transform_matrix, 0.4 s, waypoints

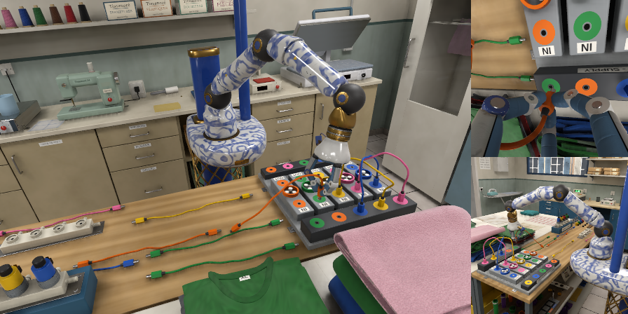R 618 150 146, 9 -27 -96, 62 77 -16, 9, tips 0 -13 144, 9 6 143, -12 6 144. Base. Camera 1164 -226 612, -85 22 -48, 28 96 -7
matrix: -0.779 0.621 0.087 0.618 0.582 0.768 -0.268 0.150 -0.233 -0.158 -0.959 0.146; gripper: 0.009; thumb: 0.000 -0.013 0.144; index: 0.009 0.006 0.143; middle: -0.012 0.006 0.144
base: 0.000 0.000 0.000

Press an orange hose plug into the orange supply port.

matrix: -0.935 0.280 0.216 0.641 0.224 0.941 -0.252 0.190 -0.275 -0.188 -0.943 0.135; gripper: 0.030; thumb: -0.002 0.019 0.120; index: -0.019 -0.011 0.118; middle: 0.023 -0.018 0.107
